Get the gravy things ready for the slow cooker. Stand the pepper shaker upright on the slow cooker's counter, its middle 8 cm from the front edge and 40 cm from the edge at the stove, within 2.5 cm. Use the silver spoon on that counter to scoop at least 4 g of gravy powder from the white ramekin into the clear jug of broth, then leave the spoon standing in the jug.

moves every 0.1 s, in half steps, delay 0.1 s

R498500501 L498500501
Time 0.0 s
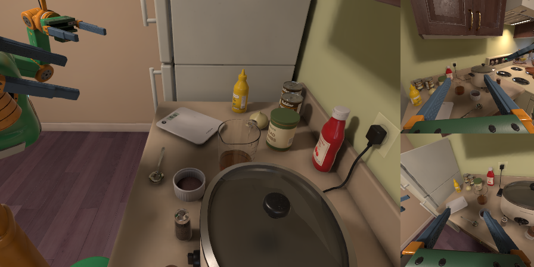C537 R442545347564550558548532419080e401557285 L426543417587506451451495413080e353584458

R508506497499502503500e510500499
R523514494497508503500e525500498
R551526487496516508500e529500499
R578540480493524511500
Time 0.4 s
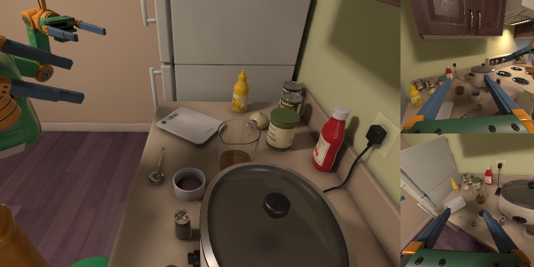C537 R446547346565552555545532417080e403557285 L426542417587506451451495413080e353584458

R593550475490530514500
R596552472490532514496
R595552470490534514500
R595554470490534514495
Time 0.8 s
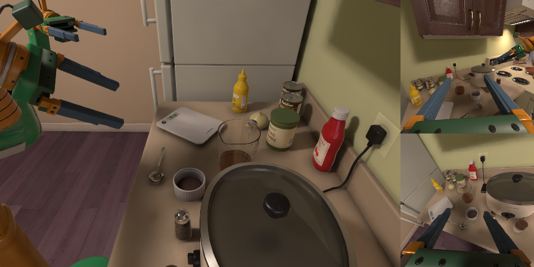C537 R465557341568562538524531408076e407554285 L426543417587506451452495413080e352584458

R586554473490534514500
R573554478490536514500
R554554484490536514500
R533552491490534514500
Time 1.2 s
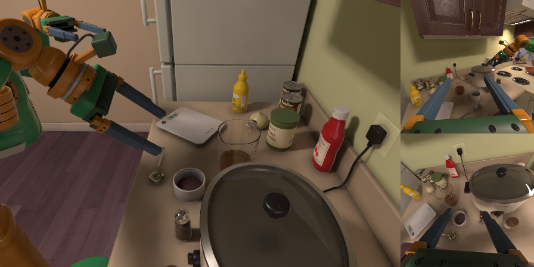C537 R483568336567573517497525403075e417546286 L426543417587506451452495413080e352584458

R513552496490534514497
R498552501490534514500
R485554505491534516500
R475554508491534516500
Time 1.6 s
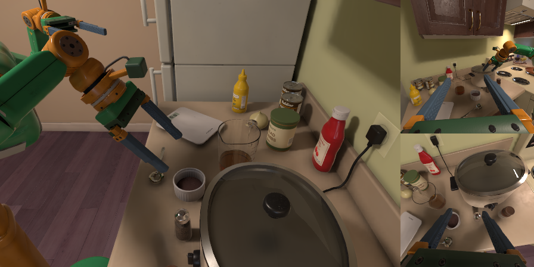C537 R485579336560580496472516406072e430544292 L426543417587506451452495413080e352584458

R477544506492528513500
R482530504494518508500
R488520502497512505500
R488518502497508505500e516514516
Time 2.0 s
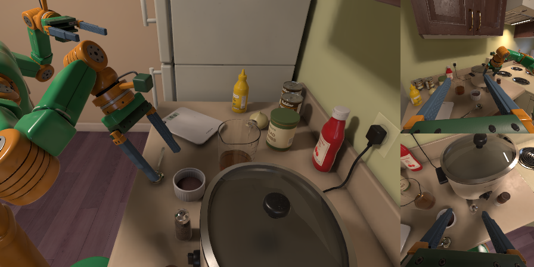C537 R482587337552584482455509411072e444552299 L427543417587506451452495413080e352584458

R488516502497508505500e513502513 Le499500498
R490516501497510505500e511500513
R490516501497510505500e510494511 Le501500502
R491532499496512508497e508496510
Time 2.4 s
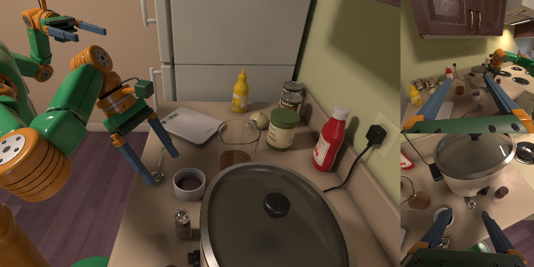C537 R481590337547585477448506415072e446553302 L426543417587506451451495413080e352584457

R496558493495516510497e508504510
R500570487495516510500e506510506
R508558487
R509536489
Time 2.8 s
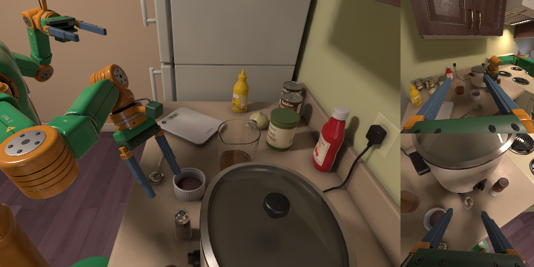C537 R481602336540587470440499420069e448554304 L426543417587506451451495413080e352584458

hold
R497502499
hold
hold
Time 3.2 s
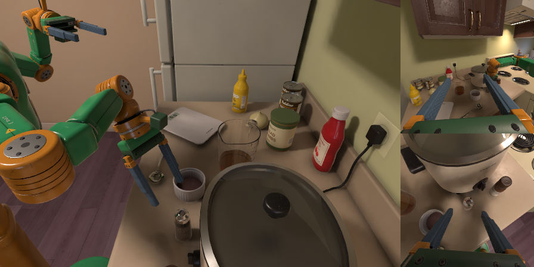C537 R482605335540587470440500420069e447554303 L426543417587506451451495413080e352584458

hold
R497500499
R496500499
hold
R496498501
hold
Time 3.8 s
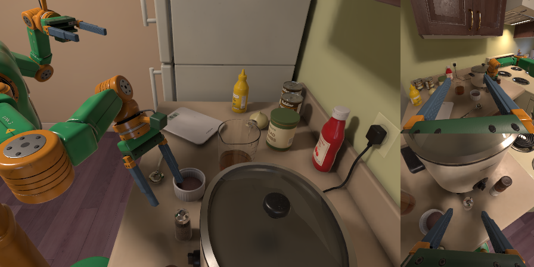C537 R482605335540587470440500420069e447554303 L426543417587506451451495413080e352584458

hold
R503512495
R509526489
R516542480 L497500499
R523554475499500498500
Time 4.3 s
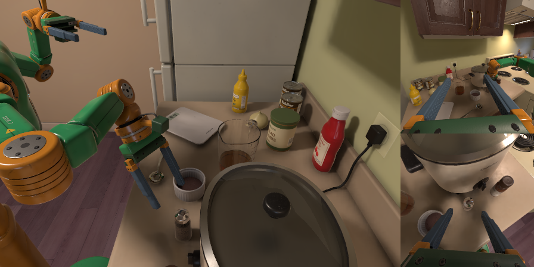C537 R483608334540587470440500420069e447555303 L426543417587506451451495413080e352584458

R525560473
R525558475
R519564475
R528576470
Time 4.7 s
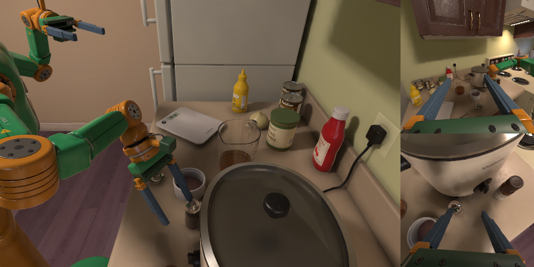C537 R487615331544585471440503420069e445555301 L424542418587505451451496413080e352584458

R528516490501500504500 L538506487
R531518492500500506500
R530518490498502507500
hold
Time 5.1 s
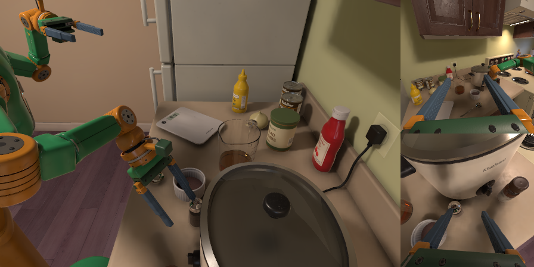C537 R492616330550583474442510419070e444555300 L426543417587506451451495413080e354584458

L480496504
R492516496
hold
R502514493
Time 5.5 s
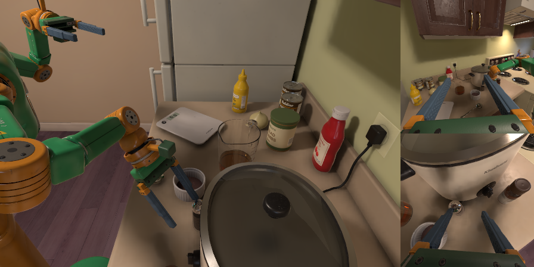C537 R491616330550583474441510420069e444555300 L425543417587506451451495413080e352584457

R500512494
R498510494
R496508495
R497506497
